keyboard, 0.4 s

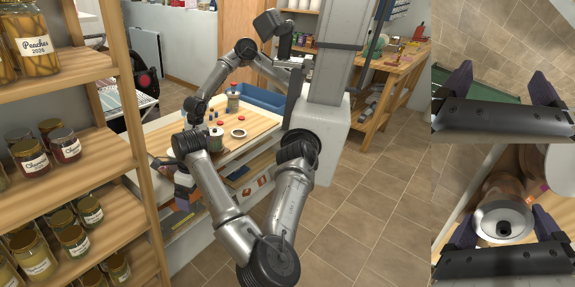R -85 627 954, 0 100 0, -99 -1 -12, 88. L -67 532 534, 0 100 0, 38 0 92, 94. Base. Camera 756, 0 56 83, 100 0 0

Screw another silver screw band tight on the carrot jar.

R> f1 e16 x13
